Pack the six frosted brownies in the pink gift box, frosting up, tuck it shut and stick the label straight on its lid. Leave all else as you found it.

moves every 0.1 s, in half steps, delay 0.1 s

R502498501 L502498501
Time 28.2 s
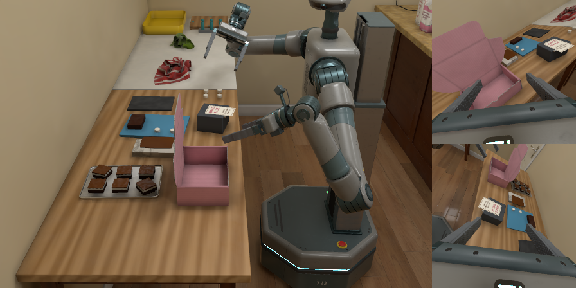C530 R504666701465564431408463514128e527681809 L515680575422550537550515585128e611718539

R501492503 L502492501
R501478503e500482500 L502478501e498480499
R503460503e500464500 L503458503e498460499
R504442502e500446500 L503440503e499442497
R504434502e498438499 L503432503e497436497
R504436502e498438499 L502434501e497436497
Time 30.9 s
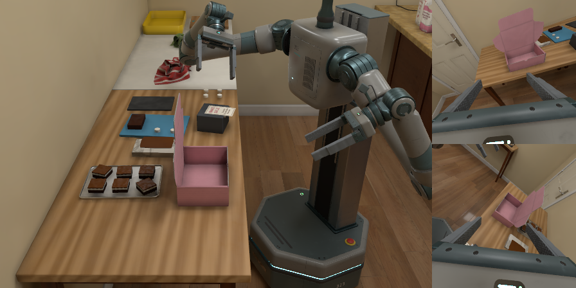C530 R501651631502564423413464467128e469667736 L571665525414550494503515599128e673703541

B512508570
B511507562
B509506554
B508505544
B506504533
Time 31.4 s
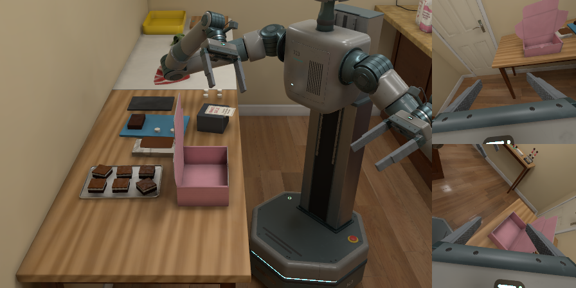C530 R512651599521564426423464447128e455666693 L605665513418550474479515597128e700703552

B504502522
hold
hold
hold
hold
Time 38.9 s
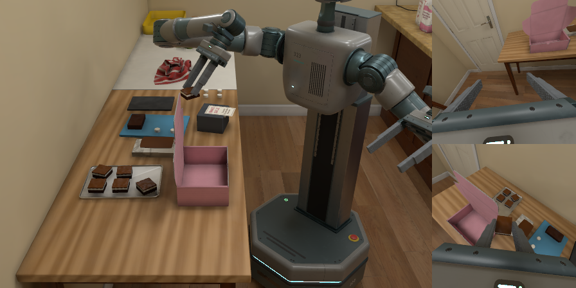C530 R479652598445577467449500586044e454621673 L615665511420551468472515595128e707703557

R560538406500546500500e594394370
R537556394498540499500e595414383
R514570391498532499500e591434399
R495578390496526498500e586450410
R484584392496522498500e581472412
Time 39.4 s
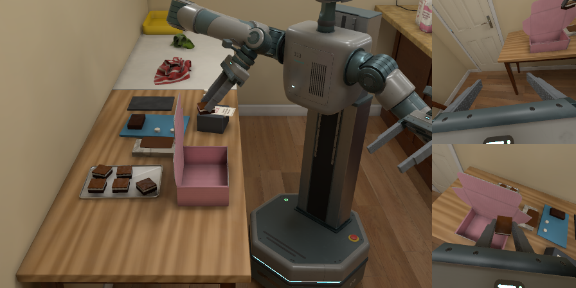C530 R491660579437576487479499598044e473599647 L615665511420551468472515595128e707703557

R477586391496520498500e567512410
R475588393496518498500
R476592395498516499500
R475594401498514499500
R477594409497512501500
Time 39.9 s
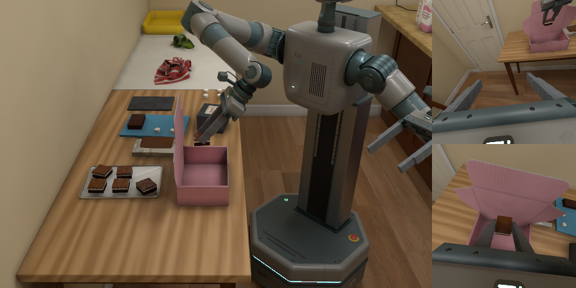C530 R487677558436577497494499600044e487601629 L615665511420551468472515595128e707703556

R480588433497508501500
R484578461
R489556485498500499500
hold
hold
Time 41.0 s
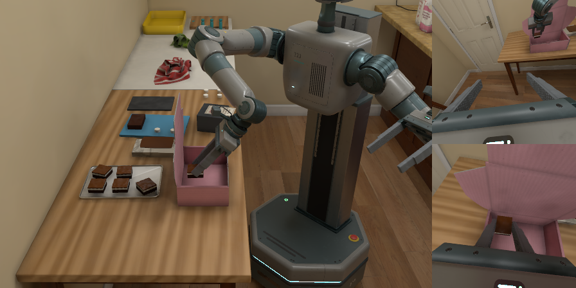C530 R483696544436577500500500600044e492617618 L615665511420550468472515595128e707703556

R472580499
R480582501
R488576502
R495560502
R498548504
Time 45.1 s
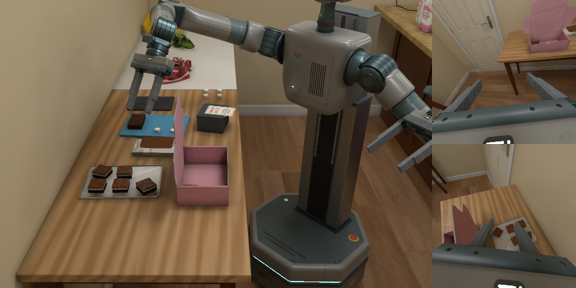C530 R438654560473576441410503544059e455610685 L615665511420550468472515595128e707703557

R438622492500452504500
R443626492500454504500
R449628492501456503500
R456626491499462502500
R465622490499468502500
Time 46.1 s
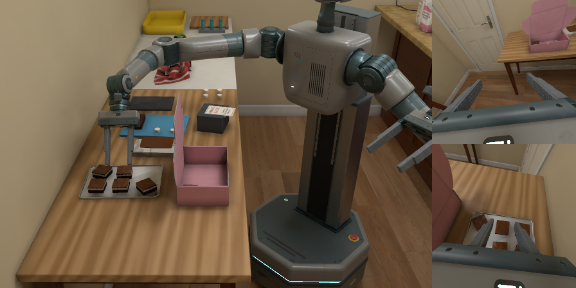C530 R421699556502577436400501498059e451644678 L615665511420551468472515595128e707703557

hold
hold
hold
R502520496
R502542490
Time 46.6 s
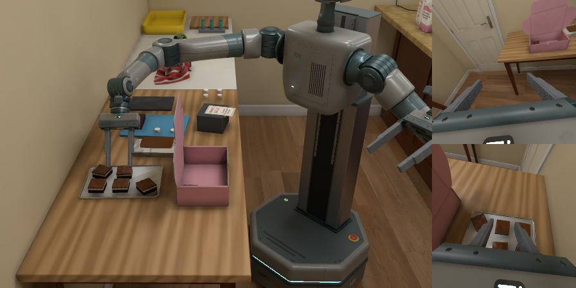C530 R421700555502577436400500498059e451645678 L615665511420551468472515595128e707703557

R502566486e508530475
R500572485499500502497
R500568489499500502496
R500554496499500502497
R501536498
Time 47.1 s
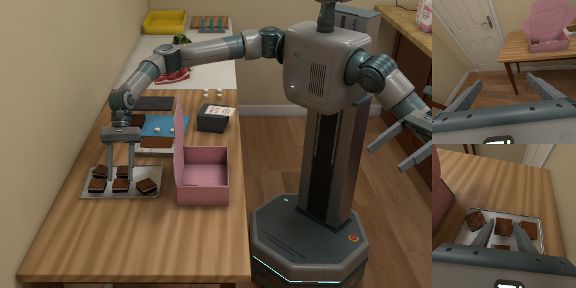C530 R421713552501577436400500498053e452650675 L615665511420551468472515595128e707703557

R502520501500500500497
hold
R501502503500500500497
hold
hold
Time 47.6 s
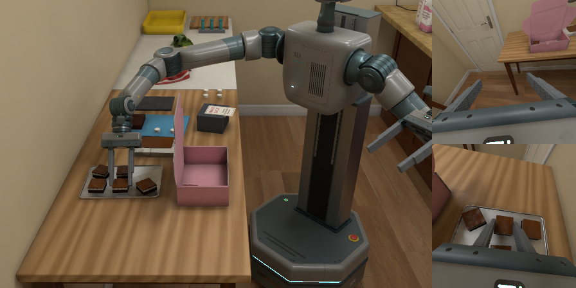C530 R421717552501577436400500498049e453653674 L615665511420550468472515595128e707703557

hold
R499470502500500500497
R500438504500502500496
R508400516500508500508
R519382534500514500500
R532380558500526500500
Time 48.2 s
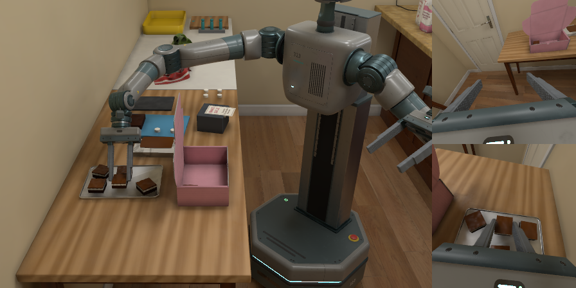C530 R421710552501577436400500499047e452649675 L615665511420551468472515595128e707703557

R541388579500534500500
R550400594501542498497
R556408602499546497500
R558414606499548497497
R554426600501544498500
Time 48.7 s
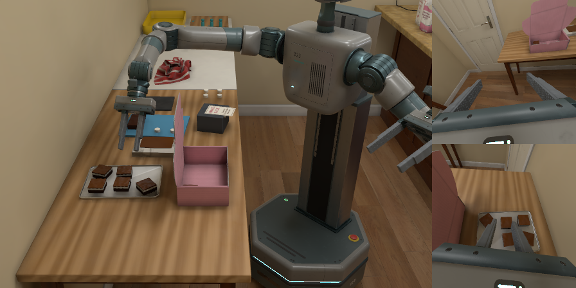C530 R429688567485576437402499522042e450631694 L615665511420550468472515595128e707703557

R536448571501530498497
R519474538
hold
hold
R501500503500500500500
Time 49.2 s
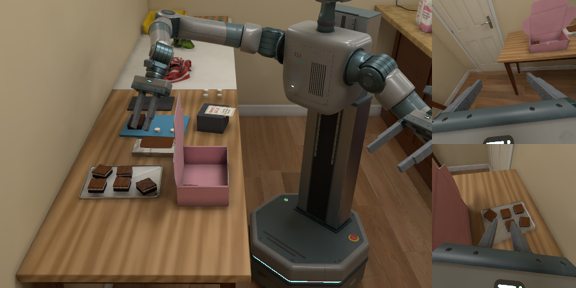C530 R436678580474576441409500541037e451624704 L615665511420550468472515595128e707703557

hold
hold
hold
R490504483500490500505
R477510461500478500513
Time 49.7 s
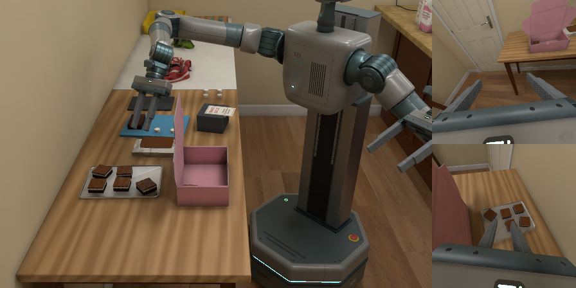C530 R436678580474576441409500541037e451624705 L615665511420550468472515595128e707703557

R457520435500466500500
R445530422500460500507
R439538417500456500500
R442546420497456501503
R454562434497462501500
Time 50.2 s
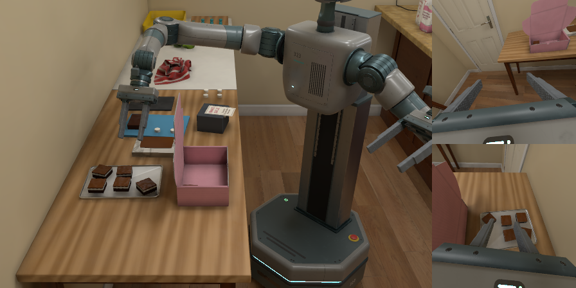C530 R428683568487577438402500521057e450630694 L615665511420551468472515595128e707703557

R467578448497472501500
R482580465497482501500
R491570479
R497546490
R501522498499500502500
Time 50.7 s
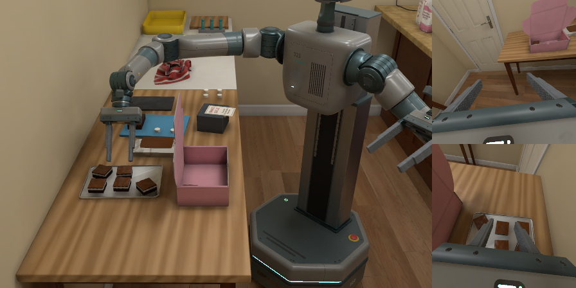C530 R421697557500577436400501501059e451642681 L615665511420551468472515595128e707703557

hold
hold
hold
R501520498
R501542492
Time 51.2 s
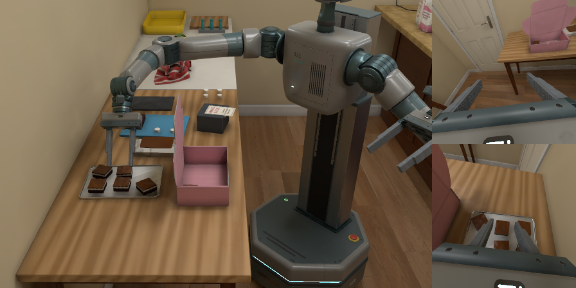C530 R421700556499577436400500501059e451644680 L615665511420551468472515595128e707703557

R503566488e505528476
R501572487500500500497e508534480
R501566492
R502554494500502500497
R503536499
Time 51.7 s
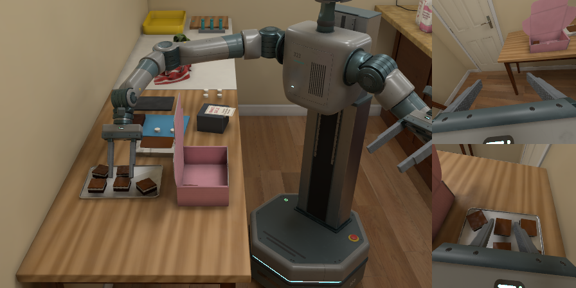C530 R421711554499577436400500501056e452649677 L615665511420551468472515595128e707703557

R500520500499500502497
hold
R501502503500500500497
hold
hold
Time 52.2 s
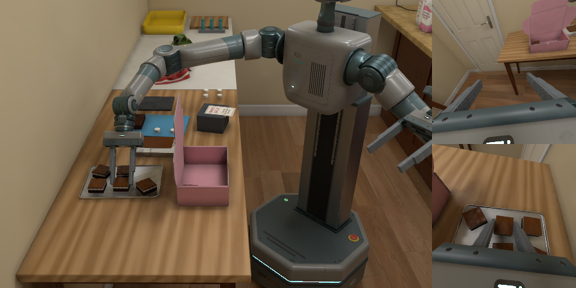C530 R421716554499577436400500501049e452651676 L615665511420551468472515595128e707703557

R501498503500500500497
hold
R499484502
R499456502
R503420510498504499497
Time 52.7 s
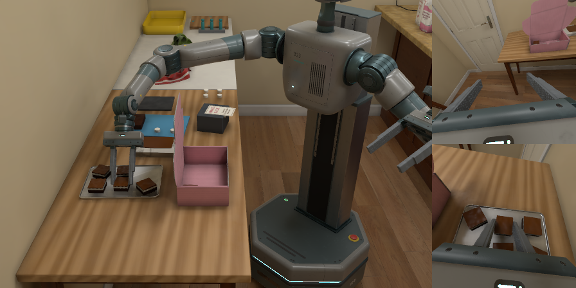C530 R422716554499577436400500502047e452651676 L615665511420551468472515595128e707703557

R512390524500512500496
R521378545500522500508
R531378567500532500500
R539390585500540500508
R544400593500546500500
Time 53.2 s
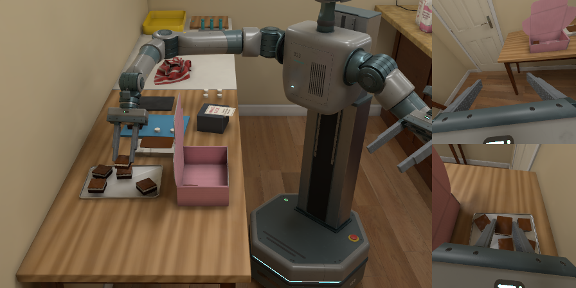C530 R424695560490577436401499514045e450638684 L615665511420550468472515595128e707703557

R547408597501550498500
R548414599501552498500e508430575
R548418599501552498500
R551420598501552498500
R556424596501550498500
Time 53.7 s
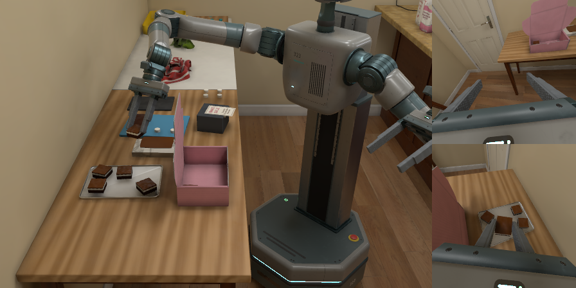C530 R434677580469576443412500547044e451623702 L615665511420550468472515595128e707703557

R564424593501550498500
R572428588500552500500e516440509
R586428580502552501500e519430486
R602434567502550501500e522424457
R618442550503546499500e525418433
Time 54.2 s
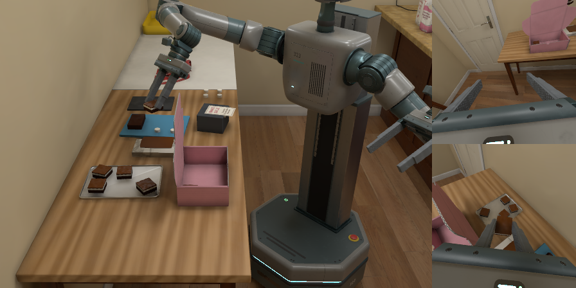C530 R448662597452576456433500574044e454612708 L615665511420551468472515595128e707703557

R629456529503542499500e531418402
R636474506503540499500e538420371
R634500483503538499500e545432341
R625528462503542499500e554452315
R602558444501544498500e555482306
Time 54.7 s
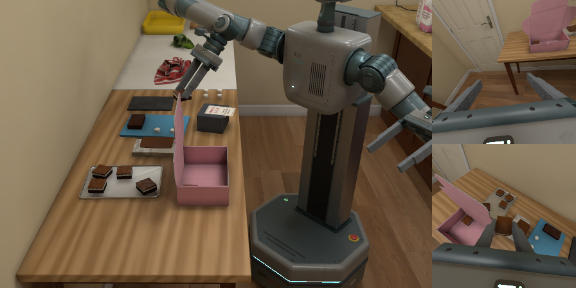C530 R473656600442576472457500590044e460596689 L615665511420551468472515595128e707703557

R572586434501544498500e560500315
R544604429500542500500e559514334
R520616430500540500500e553536353
R507618434498538499500
R501618438498534499500
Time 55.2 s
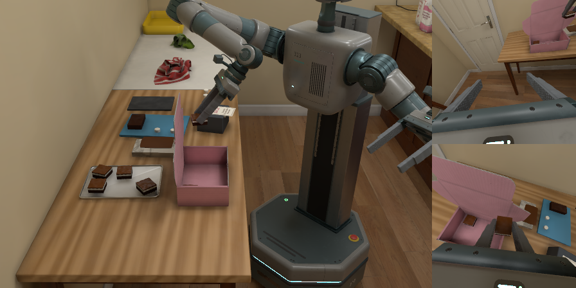C530 R485675586436577492486499599044e471595654 L615665511420551468472515595128e707703557

R496610451497526501500
R492594471
R492566488
R494536498
hold
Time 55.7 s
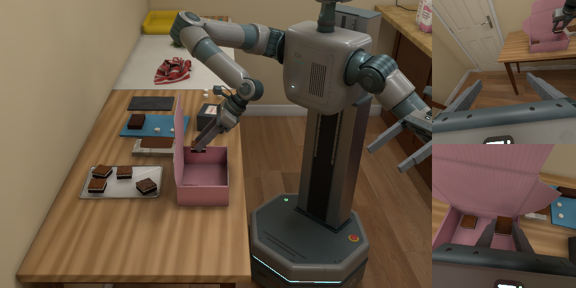C530 R484694578435576500500500600044e475609637 L615665511420551468472515595128e707703556

hold
hold
hold
R490518504
R481538505
R470564505e488540497
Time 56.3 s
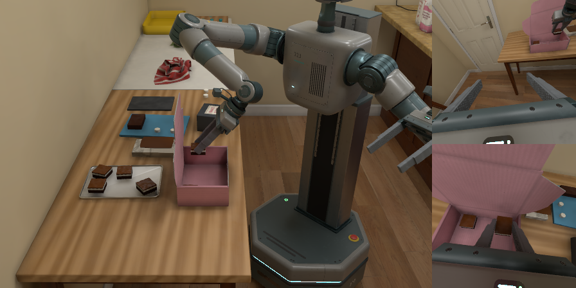C530 R483696578436576500500500600044e475611637 L615665511420550468472515595128e707703557

R469578502e490550494
R477582504500500500500e494552489
R486576503
R495562502
R499548502
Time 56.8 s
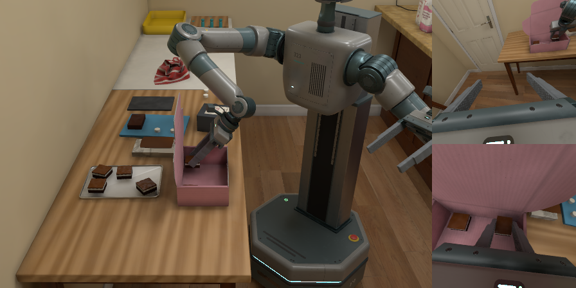C530 R478710578436576500500500600044e473620636 L615665511420551468472515595128e707703556

R501530503
R501514503
hold
R501500503501500498512
hold
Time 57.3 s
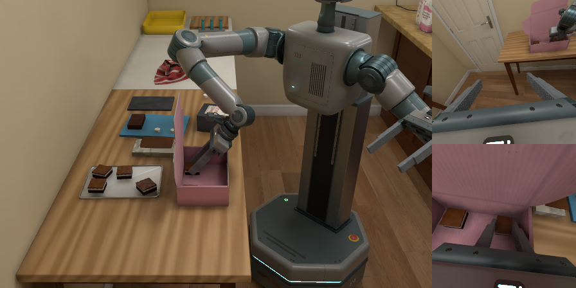C530 R478717578435576500500500600044e472625635 L615665511420550468472515595128e707703556

hold
hold
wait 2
R501470503
R506440502
R510400502e508434512
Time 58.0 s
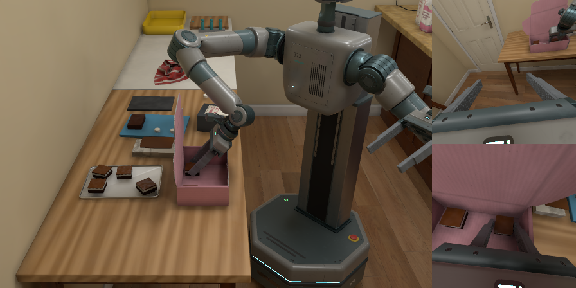C530 R478716578436577500500500600056e472625635 L615665511420551468472515595128e707703556

R513376505e510416519
R512362513500494500500
R509358525500486500500
R502362542501474498500
R499370556501464498500
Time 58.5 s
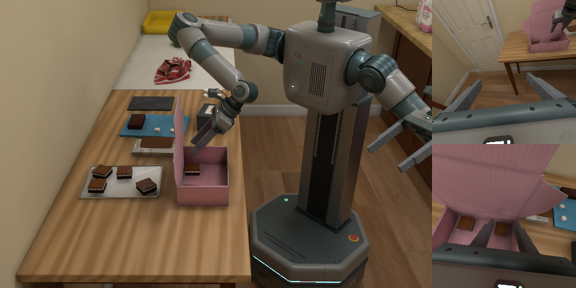C530 R480693579436577498497500600056e473609641 L615665511420550468472515595128e707703557

R494384567502456496500e467424629
R492398572502452496500e464438643
R485410574503450497500e464454652
R480420572503450497500e463472660
R468428567503450497500
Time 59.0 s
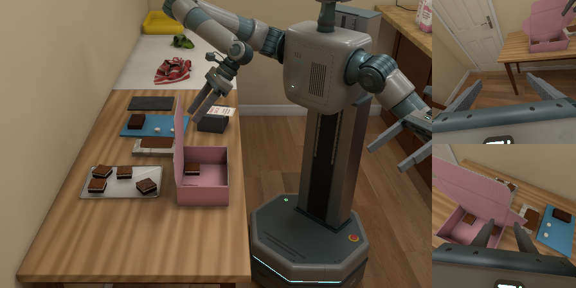C530 R479670591441578481469499595056e466594667 L615665511420550468472515595128e707703557

R457434563502450496500
R439442555502450496500
R423450546501450498500
R400464533501450498500e479560653
R385478518498450499500e485568632
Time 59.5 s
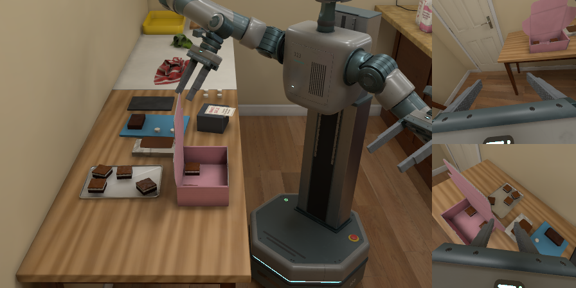C530 R470658603452580463438499578056e459596701 L615665511420550468472515595128e707703557

R379500500498450499500
R383518485497450501503
R396538469497450501500
R406552455497450503500
R419564445495450502500e482556491
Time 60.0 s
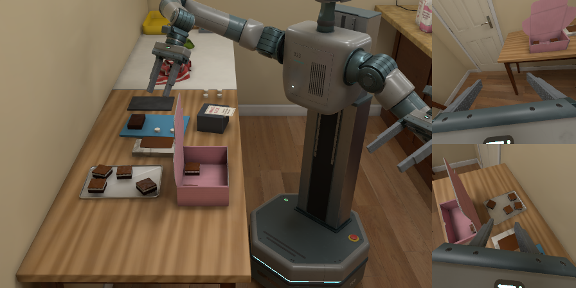C530 R447658603469580449415500553059e456610721 L615665511420550468472515595128e707703557

R425574439494450504500
R432582434494450504500
R438588429495450502500
R441594427495450502500
R446600426493450501500
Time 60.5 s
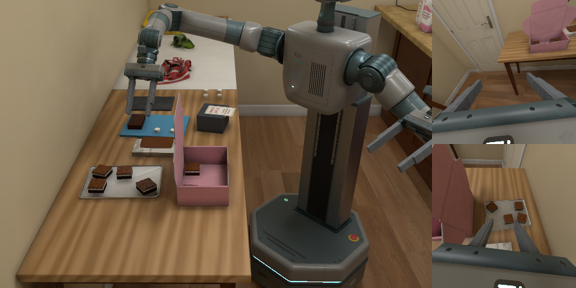C530 R432673590488579440402500520059e452622715 L615665511420551468472515595128e707703557

R452606431493456501500
R461606441495464502500
R477596456497476501500
R492580473
R499550487
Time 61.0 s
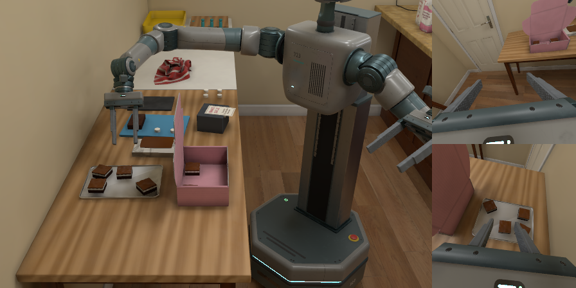C530 R422693577506577437400501491059e449637700 L615665511420551468472515595128e707703557

R502526496
hold
hold
hold
hold
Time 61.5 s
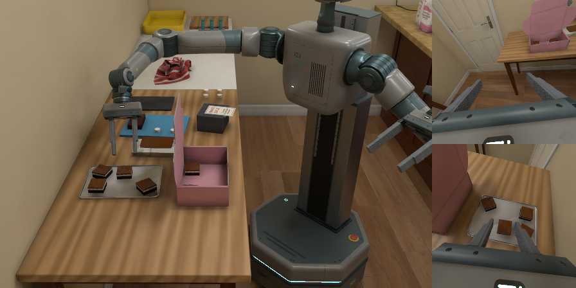C530 R422700575507577436401500489059e449641697 L615665511420551468472515595128e707703557

R494516493
R488536487497502501500e500514478
R488560482e501528470
R493574484500502500497
R498570488500502500500
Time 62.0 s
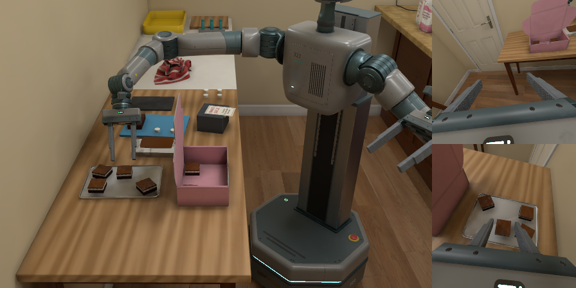C530 R420706573507576436401500490059e449643695 L615665511420551468472515595128e707703556

R503560493500502500497
R501538498
R502520501499500502497
hold
R502502501500500500497
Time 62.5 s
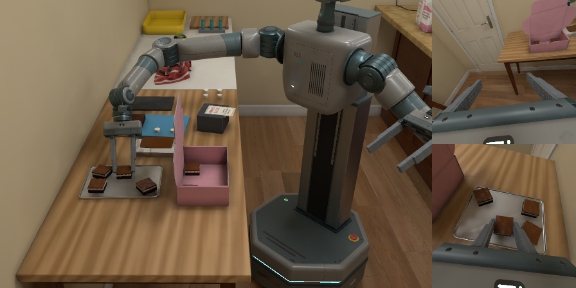C530 R420716571506576436400500491051e449649692 L615665511420551468472515595128e707703557

R501500503500500500500
hold
R501498503500500500497
hold
R501482503
R499454502
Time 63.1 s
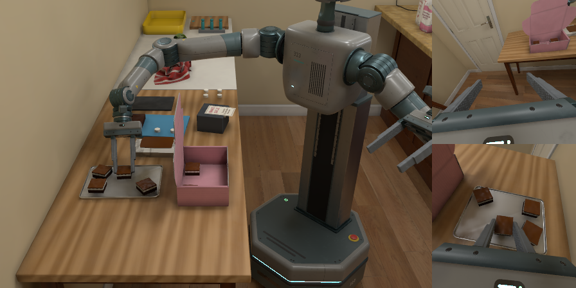C530 R420717572506577436400500491047e450649692 L615665511420551468472515595128e707703557

R505418504500504500497
R515386510500508500496
R528368522500518500508
R541362532500526500500
R551366540500534500508
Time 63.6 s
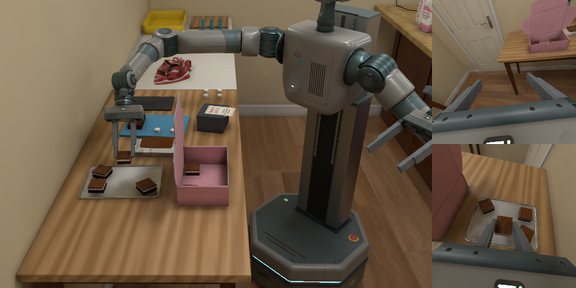C530 R423699573502577436400500496045e449640696 L615665511420551468472515595128e707703557

R559370546500538500500e512404561
R564374550501542498500e517404559
R568376551499544497500e521406550
R570378552501546498500
R571380555501546498500
